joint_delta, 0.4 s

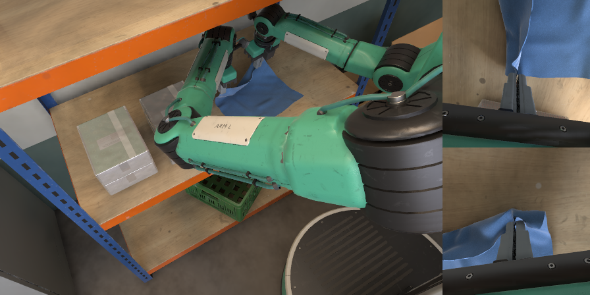R joints 41 -10 -25 56 2 -82 20, 738 -17 674, 28 -1 -96, 10 -99 4, 2. L joints 55 22 -67 70 53 -81 -48, 695 151 677, 11 -1 -99, -99 1 -11, 1. Torso joints 576. Camera 5 480 1412, 54 -23 -81, -49 -87 -7

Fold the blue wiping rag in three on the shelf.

R525496483396475655497498 L504488493443459586501499
